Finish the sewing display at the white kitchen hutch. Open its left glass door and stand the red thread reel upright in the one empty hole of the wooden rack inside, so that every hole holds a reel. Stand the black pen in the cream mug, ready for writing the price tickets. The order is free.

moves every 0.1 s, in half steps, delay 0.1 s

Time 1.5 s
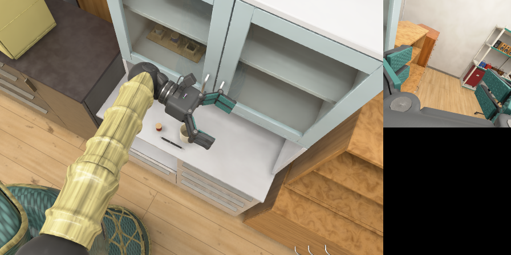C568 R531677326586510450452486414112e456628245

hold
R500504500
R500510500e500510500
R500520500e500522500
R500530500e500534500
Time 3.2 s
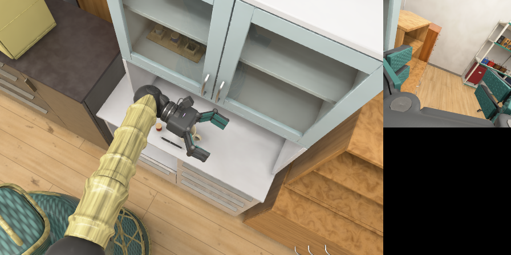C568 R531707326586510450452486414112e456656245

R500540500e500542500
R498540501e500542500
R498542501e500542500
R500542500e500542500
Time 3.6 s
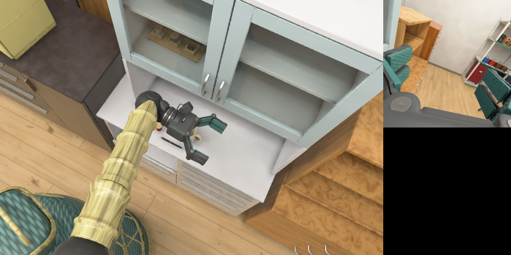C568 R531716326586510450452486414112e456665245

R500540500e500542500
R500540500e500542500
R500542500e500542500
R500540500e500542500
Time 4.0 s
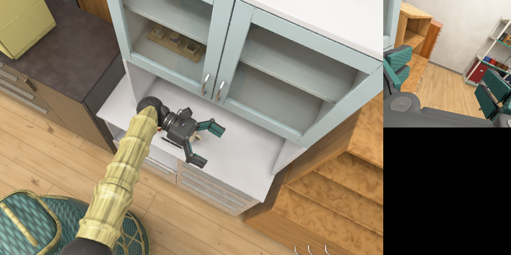C568 R531725326586510450452486414112e456674245

R500534500e498540497
R499524498e497536495
R499514498e498522497
hold
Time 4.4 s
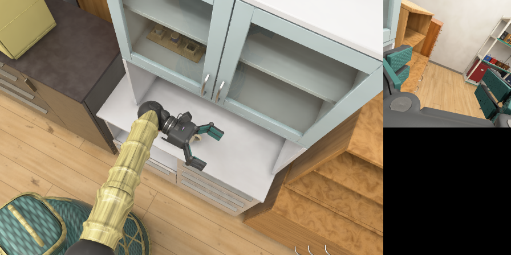C568 R531732326586510450452486414112e456682245

hold
hold
hold
hold
R494500510500486504496
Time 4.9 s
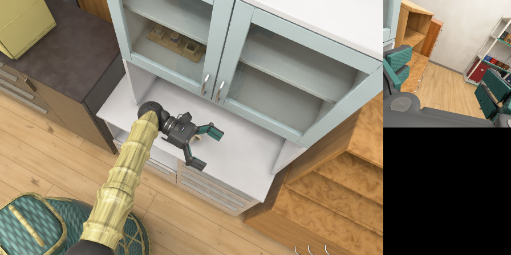C568 R531732326586510450452486414112e456683245

R487498522501472506489
R481494527502456511500e540492430
R478492537501444513491e579500406
R480494540502440515500e618520397
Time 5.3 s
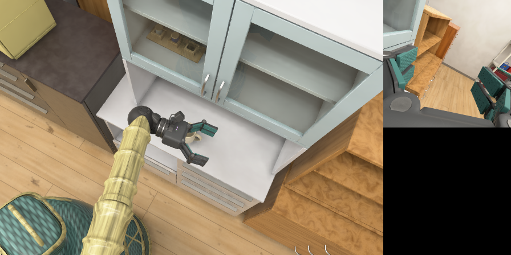C568 R527731331595516473475484404098e459682236

R477494544502438515492e642540402
R477492544502436515500e622542407
R476490542502436515493e590536412
R472490542505436516500
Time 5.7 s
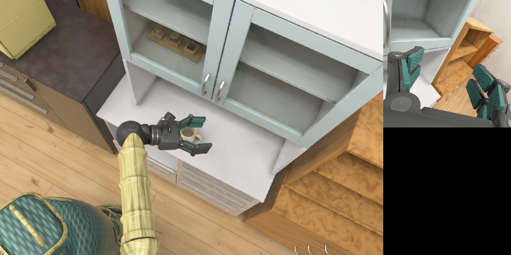C568 R523730340595527517522485404081e484688216

R470492543503436517492
R474494543502436515500
R472492542502436515494
R471490541502438515500
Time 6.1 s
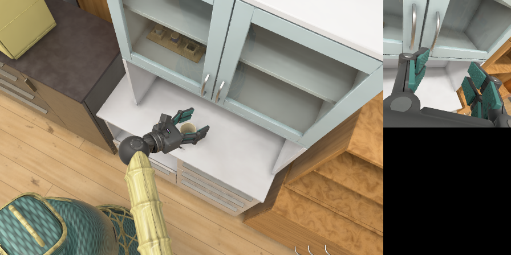C568 R516728350574536557564491423066e500697201

R476492538504442514500
R482494529504456511497
R488496519502470508500
R492498510502484503500
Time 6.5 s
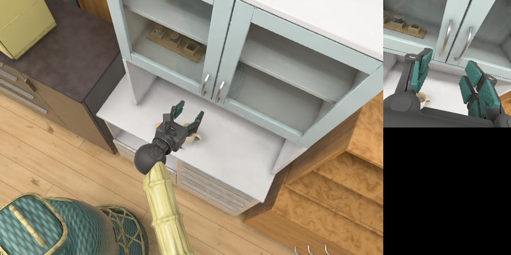C568 R512726356546540579587499450060e514709195

R498500504501494502500
R500500500
hold
hold
hold
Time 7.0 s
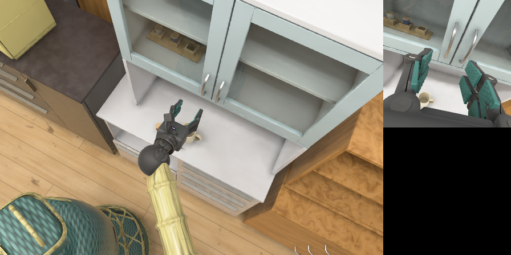C568 R511726357541541581589500455060e517711194

R508506518500500500493
R519514535500500500480
R528522555500502500500
R533524567500502500494
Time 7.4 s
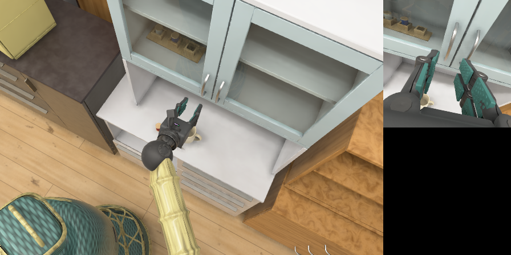C568 R514728362542541581589500454040e518712197

R532524565
R529524557500502500500
R525520546
R521518539502500499497
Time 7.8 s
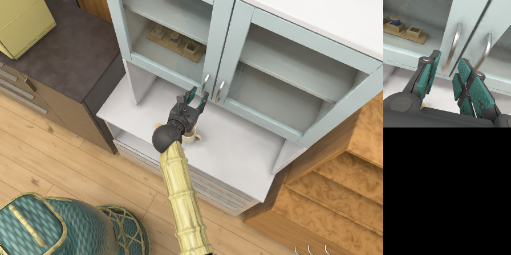C568 R521733375543541581588500453033e520714210

R516516530
R513510522
R505504513
R500502504
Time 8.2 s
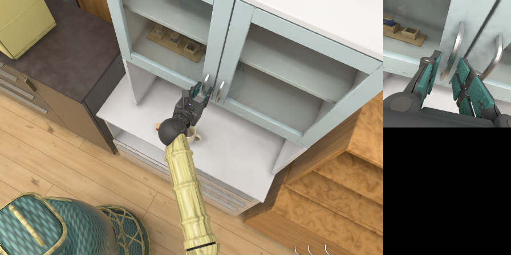C568 R524736381543541581588500453030e521716216

hold
R499500498500500500477
R500500500
hold
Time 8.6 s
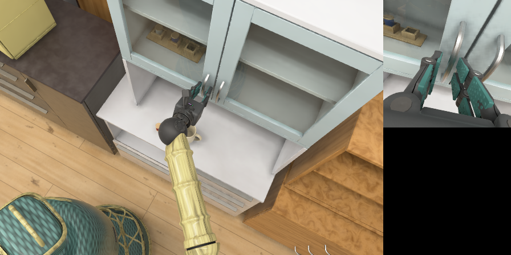C568 R524736382543540581588500453020e521716217

hold
hold
R500500500500500500497
R500500500500500500504
hold
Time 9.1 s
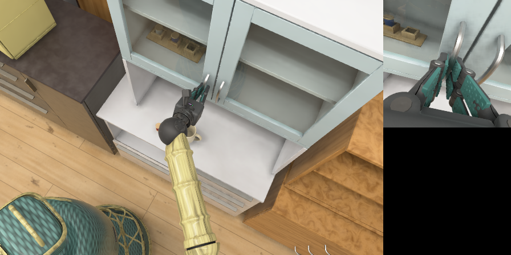C568 R524736382543540581588500453009e521716217

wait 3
R490500487
R478500471500498500500
R469500460
R466500458500496500500
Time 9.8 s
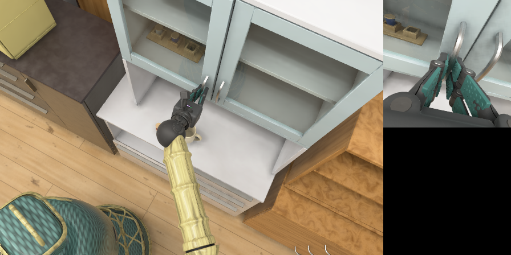C568 R522736379543540581589500453009e521715214

R458500453500496500500
R447500446500494500500e498498450
R438500442500492500500
R434500444501492502500
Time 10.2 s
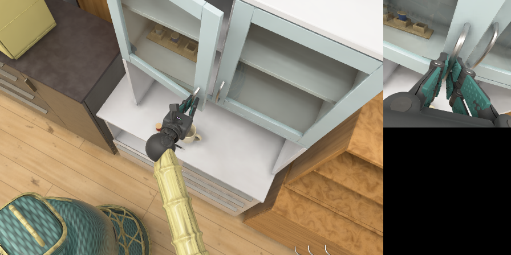C568 R513736368541540582589499455009e520714204

R430502449501494502500
R426502451501494502500
R424502454501492502500
R423502460501492502504
